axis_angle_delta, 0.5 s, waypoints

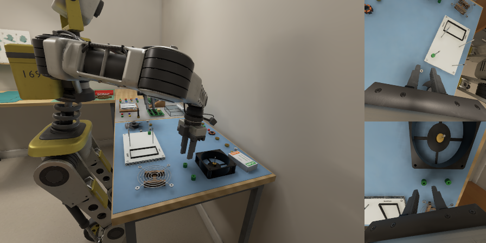R 398 -222 63, -15 -5 -99, 27 -96 0, 33. L 323 165 140, 7 -48 -87, -97 -25 5, 26. Base. Camera 190 -723 399, 32 88 -36, 94 -33 5

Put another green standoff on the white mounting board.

right position: -0.1 0.1 -1.4; rotation: 0.40 -0.31 0.86 0.8
left position: 5.0 18.1 1.3; rotation: 0.36 0.10 0.93 33.7
base: 0.0 0.0 0.0
